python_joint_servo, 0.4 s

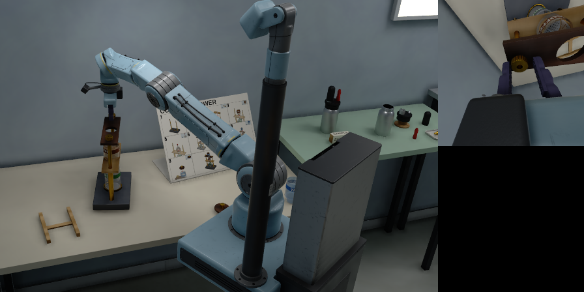R joints -4 65 -25 36 -8 98 91, 765 -41 297, 0 -2 -100, -75 66 -1, 34. Torso joints 567. Base. Camera -627 1089 1159, 54 -69 -49, -76 -64 6
arm.servo_j([-0.067, 1.130, -0.442, 0.635, -0.137, 1.714, 1.581])
arm.gripper.move(0.034)
torso.move(0.567)
base.move(0.000, 0.000, 0.000)

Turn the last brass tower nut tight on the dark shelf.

arm.servo_j([-0.038, 1.133, -0.287, 0.596, -0.275, 1.716, 0.792])
